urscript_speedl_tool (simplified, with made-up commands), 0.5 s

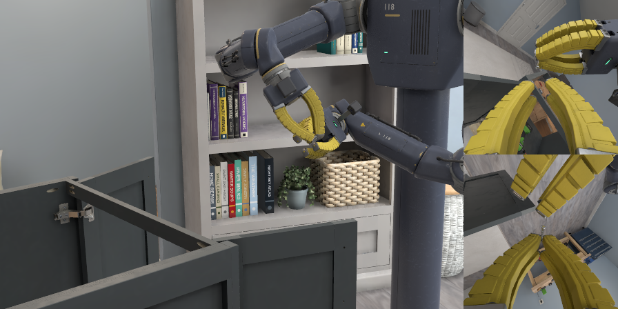R 178 316 1461, 50 81 -30, 86 -49 12, 0. L 163 342 1534, -47 6 -88, -50 -84 21, 17. Camera 1341, -1 23 97, 100 3 0

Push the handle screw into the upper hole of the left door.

right: speedl(in_tool([0.000, 0.000, 0.001, 0.00, 0.00, 0.00]), a=5)
right: rq_move(255)
left: speedl(in_tool([0.007, 0.000, 0.011, 0.00, 0.00, 0.00]), a=5)
left: rq_move(218)
